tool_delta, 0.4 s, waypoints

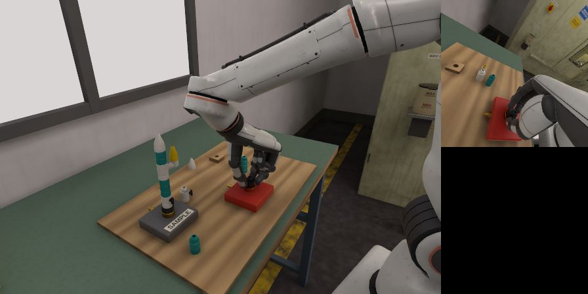R 69 398 621, 0 100 1, 82 0 57, 20, tips 20 46 176, 33 87 178, 8 87 177, -14 61 79, -31 60 72. Camera 1290, -1 43 90, 100 2 0

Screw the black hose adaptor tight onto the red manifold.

R501501501499499596485t502509498i500497499m500497499r500500500l501499500
